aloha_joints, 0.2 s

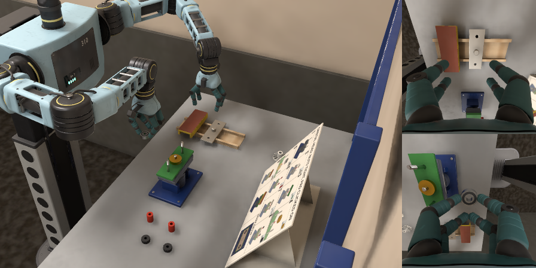R joints 96 17 -97 113 -88 83 96, 344 16 187, 1 0 -100, -100 0 -1, 25, tips 19 -20 130, 19 21 131, -19 6 127, -19 -8 127. L joints 100 67 -110 113 -91 78 45, 433 288 151, 0 0 -100, 100 -1 0, 70, tips 19 43 131, 19 -43 131, -19 -43 131, -19 43 131. Torso joints 779. Base. Camera 942 -877 1035, -32 71 -63, 90 43 1
[1.745, 1.175, -1.922, 1.976, -1.588, 1.366, 0.786, 0.63, 0.019, 0.043, 0.131, 0.019, -0.043, 0.131, -0.019, -0.043, 0.131, -0.019, 0.043, 0.131, 1.669, 0.292, -1.692, 1.964, -1.528, 1.451, 1.669, 0.22, 0.019, -0.020, 0.130, 0.019, 0.021, 0.131, -0.019, 0.006, 0.127, -0.019, -0.008, 0.127, 0.779, 0.000, 0.000, 0.000]

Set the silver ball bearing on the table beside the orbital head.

[1.747, 1.174, -1.921, 1.976, -1.586, 1.369, 0.786, 0.63, 0.019, 0.043, 0.131, 0.019, -0.044, 0.131, -0.019, -0.043, 0.131, -0.019, 0.043, 0.131, 1.588, 0.266, -1.815, 1.964, -1.648, 1.343, 1.708, 0.09, 0.019, -0.009, 0.127, 0.019, 0.004, 0.125, -0.019, 0.004, 0.126, -0.019, -0.006, 0.126, 0.778, 0.000, 0.000, 0.000]
